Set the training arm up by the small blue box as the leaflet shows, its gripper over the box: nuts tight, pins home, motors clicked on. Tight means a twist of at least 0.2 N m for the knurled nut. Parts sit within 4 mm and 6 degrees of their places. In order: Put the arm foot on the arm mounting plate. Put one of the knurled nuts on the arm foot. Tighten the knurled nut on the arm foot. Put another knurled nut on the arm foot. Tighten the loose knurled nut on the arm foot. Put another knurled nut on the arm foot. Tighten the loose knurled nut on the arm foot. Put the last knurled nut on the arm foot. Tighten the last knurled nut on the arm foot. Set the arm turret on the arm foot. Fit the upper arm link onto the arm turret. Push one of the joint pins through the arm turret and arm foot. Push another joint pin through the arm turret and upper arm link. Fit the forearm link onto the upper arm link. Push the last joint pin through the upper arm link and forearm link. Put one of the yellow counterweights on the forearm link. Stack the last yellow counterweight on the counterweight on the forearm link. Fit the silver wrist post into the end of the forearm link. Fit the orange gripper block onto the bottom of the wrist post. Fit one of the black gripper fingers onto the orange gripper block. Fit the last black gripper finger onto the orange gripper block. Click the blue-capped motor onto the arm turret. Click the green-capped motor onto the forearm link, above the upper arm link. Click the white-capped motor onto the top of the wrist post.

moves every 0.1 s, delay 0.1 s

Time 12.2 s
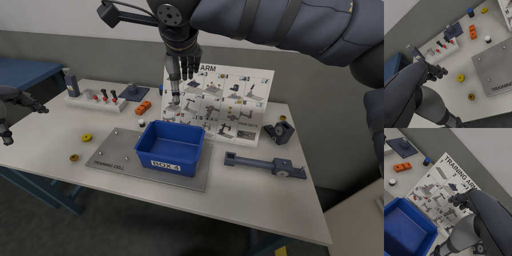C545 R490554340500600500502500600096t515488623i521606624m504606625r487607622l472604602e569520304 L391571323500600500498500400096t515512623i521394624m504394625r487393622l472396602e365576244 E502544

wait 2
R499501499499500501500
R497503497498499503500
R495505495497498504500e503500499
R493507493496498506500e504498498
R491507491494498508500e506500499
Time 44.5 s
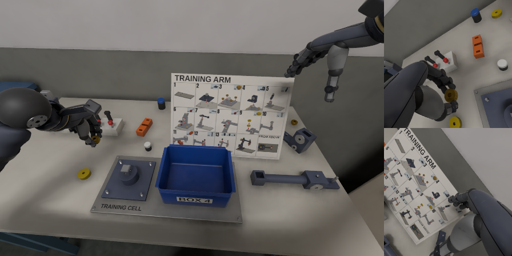C545 R568548335500600500468500595096t515488623i521606624m504606625r487607622l472604602e629540267 L425593331500600499532499405019t515472624i525438626m506438625r490457556l478459551e376585267 E502544

L513505510501475500500e513487531
L512507507500478500500e505473525
L511511503500478500500e500460521
L509516500500476500500e502457520
L509521497500475499500e507461520
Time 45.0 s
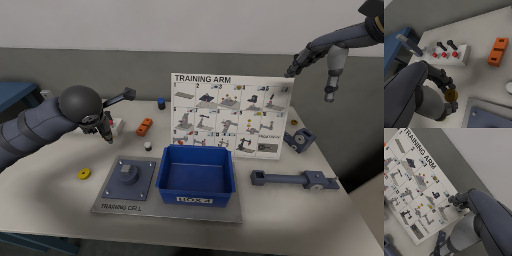C545 R568548335500600500468500595096t515488623i521606624m504606625r487607622l472604602e629540267 L431599335500600500570500429019t515472624i525438626m506438625r490457556l478459551e379569281 E502544

L508526492500475499500e509470518
L505530488499476500500e510478516
L503526487499482500500e510488512
L502518490500488500500t504482494i497511496e507499507
L501510494500494500500e503502503
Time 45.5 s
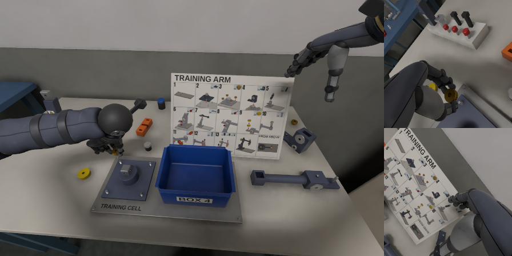C545 R568548335500600500468500595096t515488623i521606624m504606625r487607622l472604602e629540267 L434612330500600500592500460019t515472624i525438626m506438625r490457556l478459551e383560289 E502544

Le501500501
hold
hold
L500506499e501496501
L500511498501500500500e501496501
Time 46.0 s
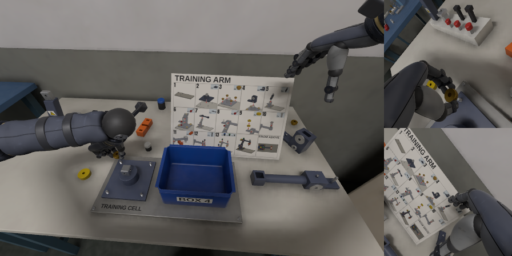C545 R568548335500600500468500595096t515488623i521606624m504606625r487607622l472604602e629540267 L434614329500600500592500461019t516472624i524438626m506438625r490457556l478459551e384559289 E502544

L500511498e501497501
L501509499e502496502
L500507499e503497502
L500506500e501498501
L500506500e501499501
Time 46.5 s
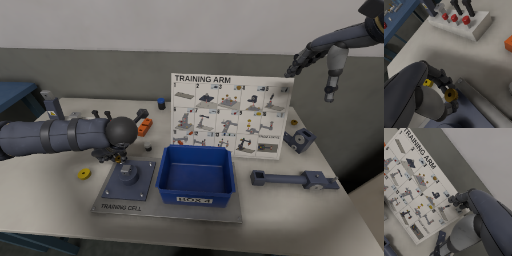C545 R568548335500600500468500595096t515488623i521606624m504606625r487607622l472604602e629540267 L434619329500600501592501461019t516472624i524437626m506438625r490457556l478459551e384558290 E502544

L500506500e501499501
Le500501500
Lt502483495
hold
L501501500
L501501500500503500500
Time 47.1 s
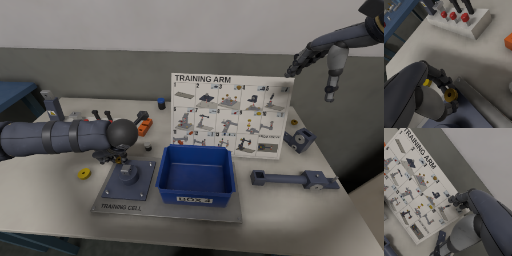C545 R568548335500600500468500595096t515488623i521606624m504606625r487607622l472604602e629540267 L434620329500600501592501461019t516472624i524438626m506438625r490457556l478459551e384558290 E502544

L500501500500515500500
R501500500 L500501500500529500500
L500501500500541500500e476492471
L500501500500550500500
L500501500500554499500
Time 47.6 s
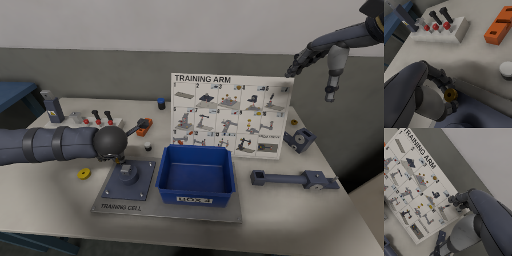C545 R568548335500600500468500595096t515488623i521606624m504606625r487607622l472604602e629540267 L434621329500600501555500417019t516472624i524438625m506438625r490457556l478459551e374555277 E502544

L500501499501553499500
L500500499501549499500
R500500500e500500500 L500501499500546500500e487494465
R500500500 L500501499500542500500
L500500499500537499500t501483495
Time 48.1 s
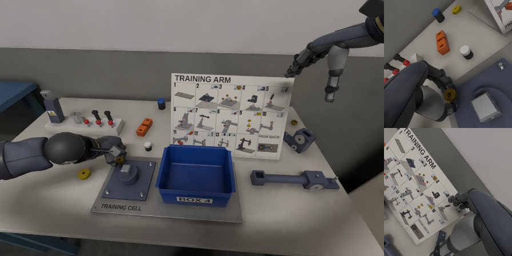C545 R568548335500600500468500595096t515488623i521606624m504606625r487607622l472604602e629540267 L434621329500600500476500403019t516472624i524437625m506438625r490457556l478459551e365553256 E502544

L500501499500533499500
L499501499500532499500
L499500499500532499500
L499501500500533499500
L499501500500533500500
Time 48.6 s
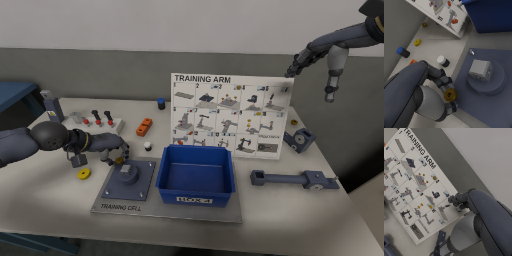C545 R568548335500600500468500595096t515488623i521606624m504606625r487607622l472604602e629540267 L434621329501600499420501440019t515472624i524437626m506438625r490457556l478459551e365553256 E502544

L499500500500538500500
L499500500500544500500
L500501500500548499500
L500500500500551500500
L500500500499553500500
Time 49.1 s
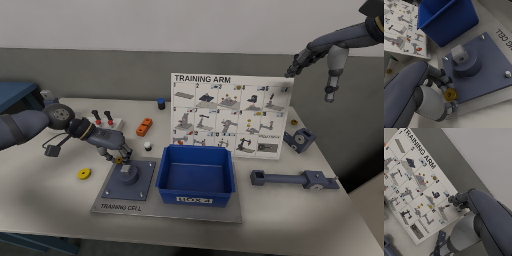C545 R568548335500600500468500595096t515488623i521606624m504606625r487607622l472604602e629540267 L434621329501600499400501509019t516471624i524437626m506438625r490457556l478459551e371555272 E502544

L500500500499554500500
L500500500500554500500e529501538
L500500500500554501500e531494536
L500500500500553501500
L500500500500553501500e527495526
